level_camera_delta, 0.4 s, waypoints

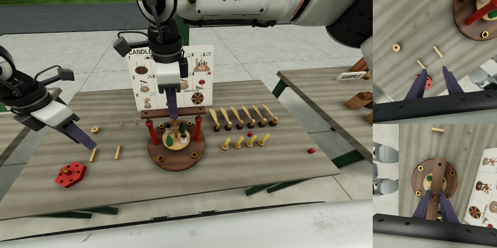R -42 287 283, 0 100 0, -10 0 99, 29. L -329 351 204, 0 100 0, 91 0 -41, 46. Base. Head -6 52. Camera 498, 0 78 62, 100 0 0

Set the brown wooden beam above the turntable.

R500508500500501500471 L500500499 B500500499 E502500
